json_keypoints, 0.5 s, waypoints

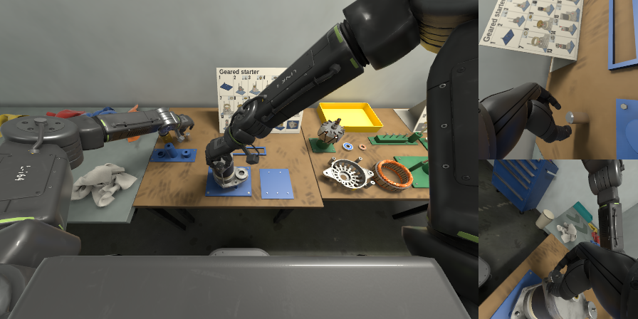R 383 62 206, 0 0 -100, -2 100 0, 12, tips 12 21 104, 13 54 105, 5 37 55, -8 33 50, -18 33 45. L 665 252 67, 23 29 -93, -79 62 0, 21, tips 13 -16 104, 13 -63 106, 5 -37 63, -8 -34 56, -18 -33 50. Base. Head 0 56. Camera 125 1 628, 56 0 -83, 0 -100 0
{"right": {"points": [382.2, 61.6, 325.7, 382.9, 45.7, 205.7, 382.1, 77.6, 205.7], "thumb": [12.0, 20.8, 104.3], "index": [12.8, 54.2, 104.8], "middle": [5.4, 36.5, 55.1], "ring": [-8.0, 33.2, 50.1], "little": [-17.6, 33.0, 44.9]}, "left": {"points": [636.6, 217.0, 178.7, 648.6, 264.7, 67.3, 680.8, 239.5, 67.5], "thumb": [12.6, -16.3, 104.1], "index": [12.8, -62.7, 105.7], "middle": [5.5, -36.9, 62.7], "ring": [-8.5, -34.2, 55.8], "little": [-18.2, -32.7, 50.4]}, "base": [0.0, 0.0, 0.000], "head": [0.000, 0.978]}

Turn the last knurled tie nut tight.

{"right": {"points": [384.7, 61.3, 325.6, 376.1, 56.4, 205.6, 393.5, 66.3, 205.6], "thumb": [15.0, 35.8, 100.3], "index": [14.8, 43.2, 101.8], "middle": [5.4, 37.5, 53.1], "ring": [-8.9, 34.9, 47.4], "little": [-17.5, 34.0, 43.4]}, "left": {"points": [637.0, 217.4, 178.2, 649.2, 265.0, 66.9, 681.1, 240.0, 67.0], "thumb": [12.5, -16.1, 103.8], "index": [12.8, -62.6, 105.7], "middle": [5.5, -36.9, 63.0], "ring": [-8.5, -34.3, 55.9], "little": [-18.0, -32.7, 50.4]}, "base": [0.1, 0.2, 0.000], "head": [0.001, 0.976]}
